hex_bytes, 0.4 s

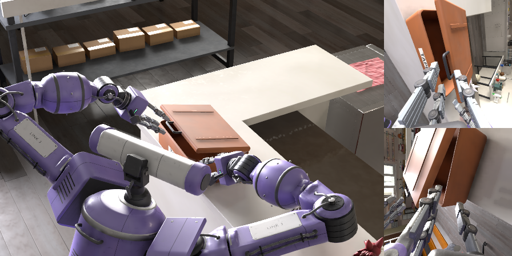R 91 1201 1555, -35 56 75, 24 83 -50, 36. L -89 1122 1702, 67 67 32, 61 -74 29, 27. Camera 2378, 1 56 83, 100 -2 0

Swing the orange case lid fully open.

80A8169AB800800800B7A83B7E993F800800800C99
